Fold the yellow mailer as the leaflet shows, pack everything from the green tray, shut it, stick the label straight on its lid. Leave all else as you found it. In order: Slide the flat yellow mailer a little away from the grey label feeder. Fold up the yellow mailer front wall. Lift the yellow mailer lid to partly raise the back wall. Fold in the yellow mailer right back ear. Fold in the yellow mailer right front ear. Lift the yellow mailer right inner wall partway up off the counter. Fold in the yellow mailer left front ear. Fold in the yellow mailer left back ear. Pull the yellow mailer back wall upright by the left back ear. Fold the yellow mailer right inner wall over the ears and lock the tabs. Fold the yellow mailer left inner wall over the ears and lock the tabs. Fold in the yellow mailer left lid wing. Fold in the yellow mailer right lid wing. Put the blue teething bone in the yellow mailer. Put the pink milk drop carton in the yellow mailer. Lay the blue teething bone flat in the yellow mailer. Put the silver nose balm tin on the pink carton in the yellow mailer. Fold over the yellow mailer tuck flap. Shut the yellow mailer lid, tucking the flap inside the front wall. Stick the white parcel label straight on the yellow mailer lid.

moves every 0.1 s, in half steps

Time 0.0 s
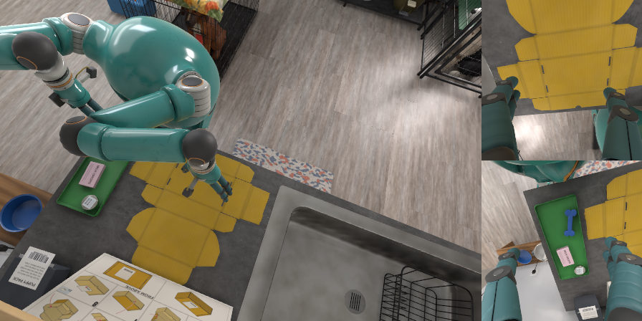C566 R405658350500600500585500448126t500425646i512574647m488574647e337623371 L489671306500600500414500551126t500575645i512426647m488426647e419633321

hold
B499501500
B495504501
B489509503
B484513504
B479517505
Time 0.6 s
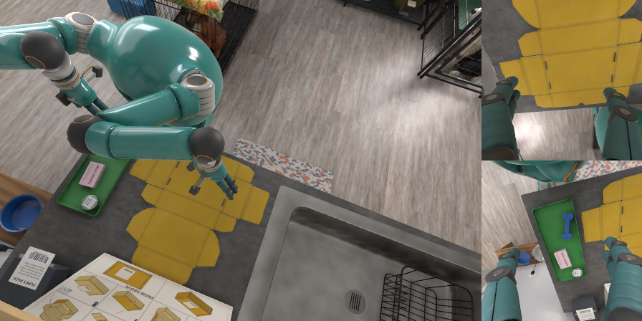C566 R410658352501600500586500449126t500425646i512574647m488574647e343623372 L495671308500600500414500551126t500575645i512426647m488426647e424633323

B474521506
B469524508
B466527509
B463530509
B459532510
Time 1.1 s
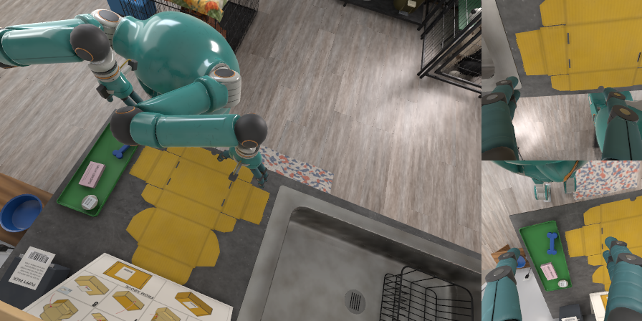C566 R433658359500600500587500451126t500425646i512574647m488574647e365623377 L519671318500600500412500548126t500575645i512426647m488426647e448633330

B457534511
B455536511
B454537511
B453537511
B453537512
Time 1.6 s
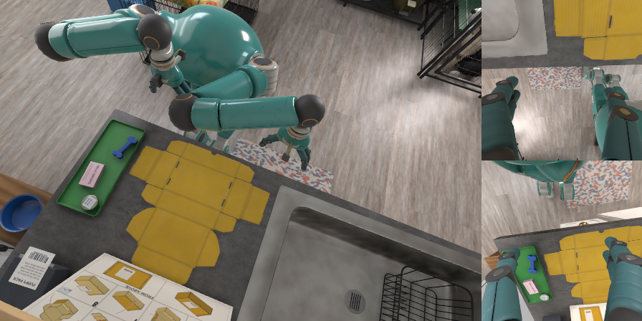C566 R462658369500600500589500454126t500425646i512574647m488574647e396623385 L549671331500600500411500545126t500575645i512426647m488426647e481633342

B453537512
B454536511
B456535510
B459533510
B462530510
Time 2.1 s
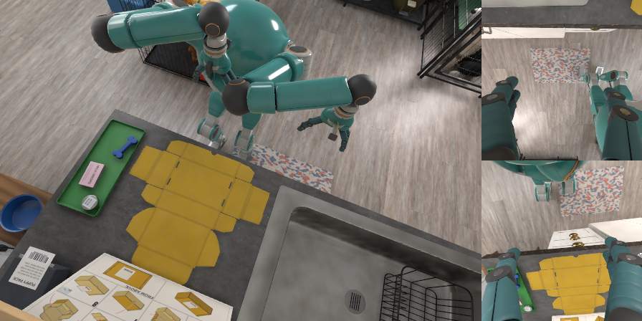C566 R497658382500600500591500459126t500425646i512574647m488574647e427623395 L586671349500600500409500540126t500575645i512426647m488426647e513633355

B465528509
B469525507
B473521506
B478518506
B483514505
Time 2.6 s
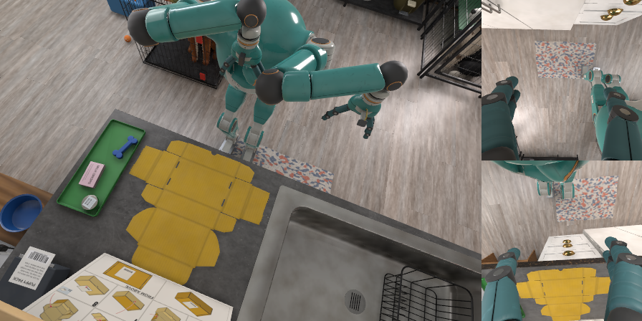C566 R517658392500600500592500461126t500425646i512574647m488574647e447623402 L607671360500600500407500538126t500575645i512426647m488426647e534633364

B488510503
B493505501
hold
hold
hold
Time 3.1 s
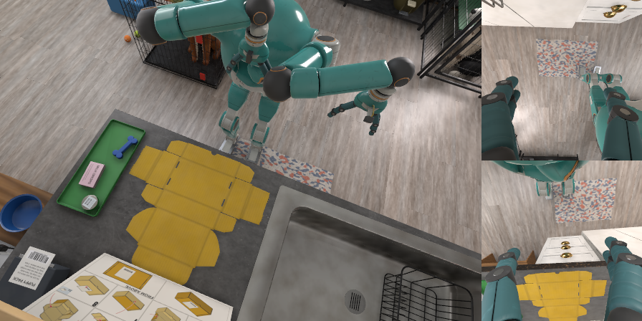C566 R521658393500600500592500462126t500425646i512574647m488574647e451623403 L611671362500600500407500537126t500575645i512426647m488426647e539633366

hold
hold
hold
hold
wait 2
L503498497498500500500
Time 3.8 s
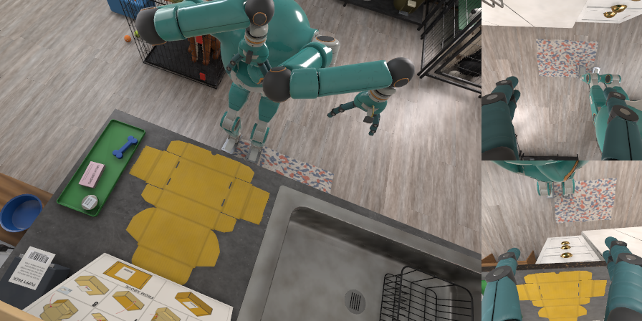C566 R521658393500600500592500462126t500425646i512574647m488574647e451623403 L611671362500600500407500537126t500575645i512426647m488426647e539633366

L504496491495502497500e500504498
L508494485491504496500e502512492
L511494482487506493500e504512493
L514490477485506492500e505516489
L516486471482508489500e507518487
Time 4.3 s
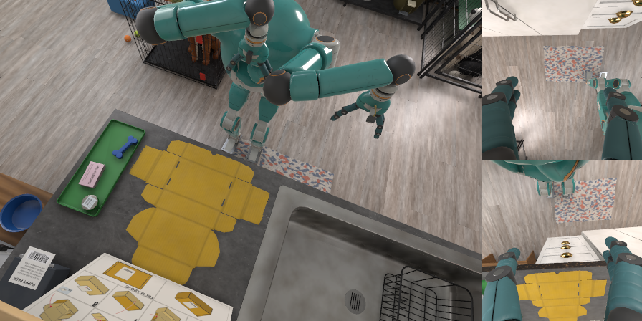C566 R521658393500600500592500462126t500425646i512574647m488574647e451623403 L614669358505599491409508541126t500575645i512426647m488426647e540636365

L519482468479512484500e505524489
L521474464478514482500e506528485
L521470460476516480500e513530483
L522464456473520475500e510532484
L520460454474522471500e508538484
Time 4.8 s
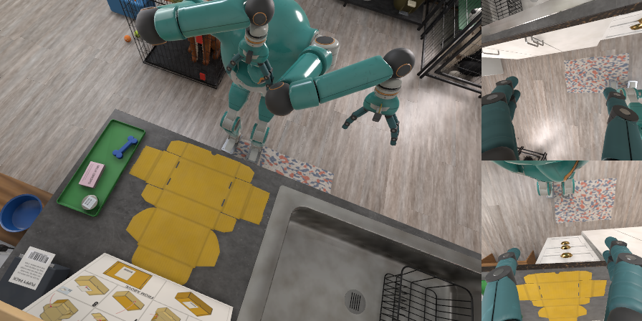C566 R521658393500600500592500462126t500425646i512574647m488574647e451623403 L620662347520593468419534549126t500575645i512426647m488426647e542644360

L517448451473526466500e515536483
L513440448473530460500e517544482
L507434448474532454500e517550482
L499428448475534450500e521548483
L488424450477538445500e525554482
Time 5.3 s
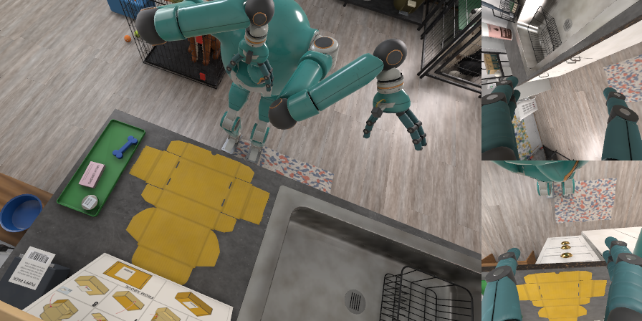C566 R521658393500600500592500462126t500425646i512574647m488574647e451623403 L623644332539570440456571554126t500575645i512426647m488426647e547655356

L477420453480538439500e534558480
L471420460482534433500e545564478
L465420468481530429500e559566478
L464422480481524429500e581564475
L468430496482514433500e601560474
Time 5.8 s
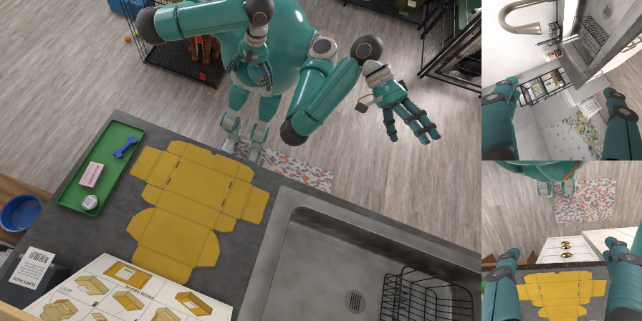C566 R521658393500600500592500462126t500425646i512574647m488574647e451623403 L615621322550529418524586545126t500575645i512426647m488426647e561672349

L473442508480504439500e614550482
L478454515480498448500e618538489
L480468515483496454500e623530496
L481482512486496459500e627524505
L484498504491498463500e628518514
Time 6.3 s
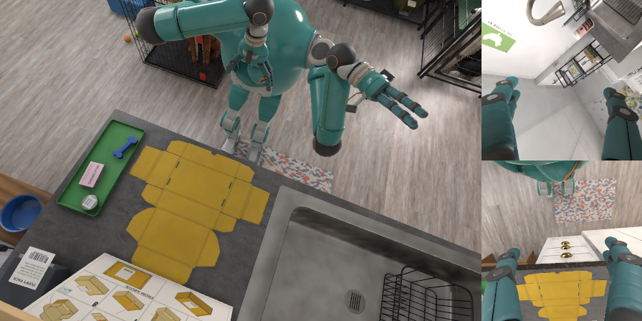C566 R521658393500600500592500462126t500425646i512574647m488574647e451623403 L608609325555490417563570533126t500575645i512426647m488426647e594682347

L491516494496498466500e630514525
L504530484504496470500e631508537
L519538480508494477500e630496548
L534540480508494485500e626486557
L544540480509494490500e614476562
